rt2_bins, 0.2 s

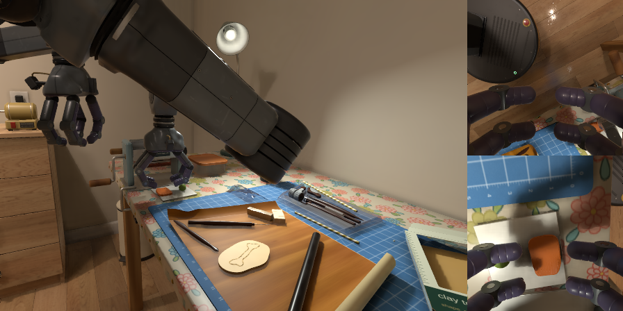R 536 -121 777, -2 2 -100, -64 77 2, 46, tips 22 -33 156, 22 33 156, -22 32 156, -22 -32 155. L 355 -1 922, 0 0 -100, 97 26 0, 19, tips 22 19 156, 22 -19 156, -22 -19 156, -22 20 155. Camera -145 -489 1047, 95 22 -22, 23 -97 4

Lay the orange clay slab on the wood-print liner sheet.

0 128 128 120 128 128 128 178 128 128 128 128 128 128 128 128 128 128 128 128 128 128 128 128 128 128 222 128 128 128 128 128 128 128 128 128 128 128 128
